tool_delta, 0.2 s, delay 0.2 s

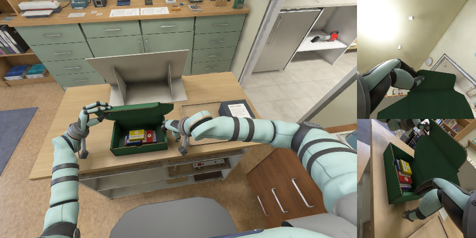R -28 517 316, -9 99 8, -75 -12 64, 54, tips 13 7 105, 18 72 106, 2 75 105. L -237 392 341, 88 5 47, 3 99 -15, 0, tips 24 -42 100, 18 -49 107, 5 -45 104. Base. Head -8 50. Camera 1452, 0 79 61, 100 0 0

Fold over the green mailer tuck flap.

R499503504501501500498t500500500i500500500m501497500 L470520511507498520501t493484490i498527487m500509495 B500500500 E500500
